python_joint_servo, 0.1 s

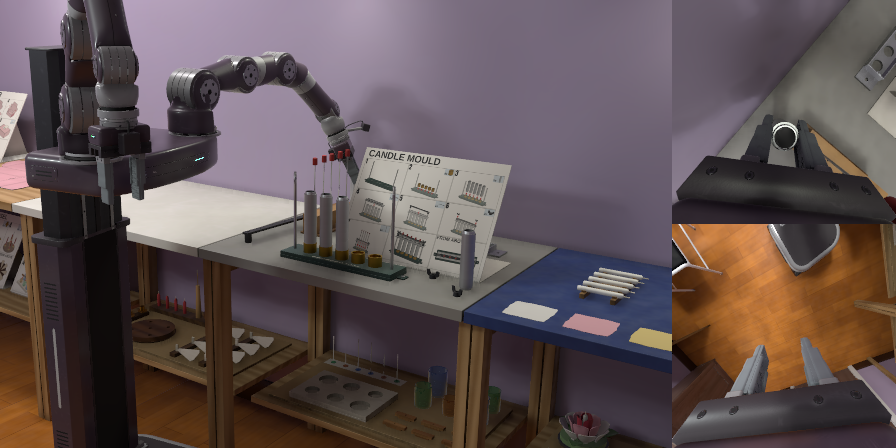R joints 40 22 -13 133 0 38 -15, 300 -386 315, 0 0 -100, 42 91 0, 47. L joints 79 79 -3 52 32 43 100, 257 763 125, 40 14 -91, 35 -94 1, 32. Torso joints 811. Base. Camera 1227 -1514 649, -40 88 -26, 91 42 1
right.servo_j([0.695, 0.389, -0.229, 2.326, 0.001, 0.661, -0.263])
right.gripper.move(0.047)
left.servo_j([1.374, 1.384, -0.059, 0.910, 0.555, 0.756, 1.744])
left.gripper.move(0.032)
torso.move(0.811)
base.move(0.000, 0.000, 0.000)

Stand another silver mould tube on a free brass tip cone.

right.servo_j([0.697, 0.391, -0.229, 2.324, 0.002, 0.661, -0.266])
left.servo_j([1.367, 1.329, -0.074, 0.922, 0.564, 0.816, 1.745])
left.gripper.move(0.022)
